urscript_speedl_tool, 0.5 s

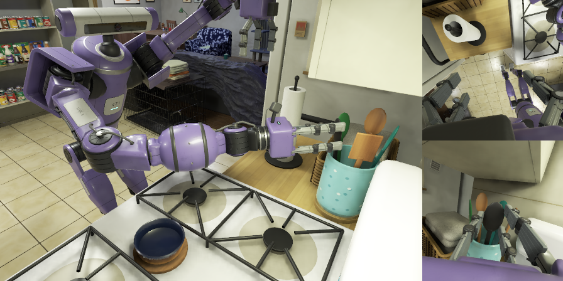R 317 303 610, 99 -12 0, 0 0 -100, 41. L 143 156 897, 0 100 0, -59 0 -81, 128. Camera 1453, 1 48 88, 100 -1 0

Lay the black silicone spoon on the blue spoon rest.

speedl(in_tool([0.063, 0.042, -0.011, -0.13, 0.21, 0.23]), a=5) # right
rq_move(192) # right
speedl(in_tool([0.000, 0.000, 0.000, 0.00, 0.00, 0.00]), a=5) # left
rq_move(0) # left
